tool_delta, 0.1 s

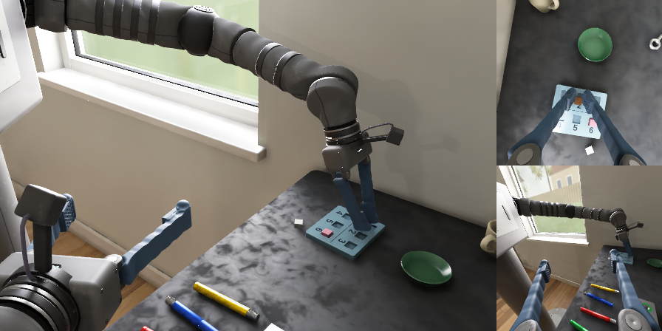R -142 294 416, 15 13 98, 99 -3 -15, 124. L 221 509 694, 29 92 -25, -64 -1 -77, 15. Camera 553, 0 49 87, 100 0 0

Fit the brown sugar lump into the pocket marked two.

L504506505499501504496
